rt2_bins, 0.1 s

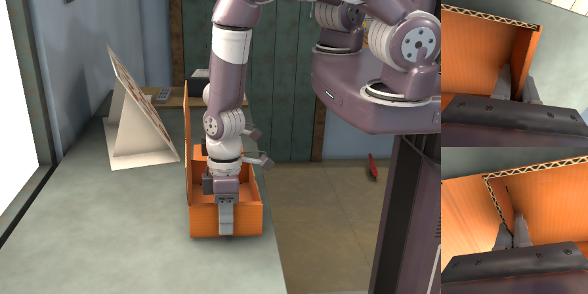R 388 -2 15, 0 2 -100, -2 100 2, 6. L 391 216 32, 0 11 -99, 1 99 11, 18. Base. Camera 448 990 574, -5 -90 -42, -100 6 -1

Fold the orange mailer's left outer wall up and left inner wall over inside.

0 128 128 128 128 128 128 255 128 129 128 128 128 128 217 128 128 128
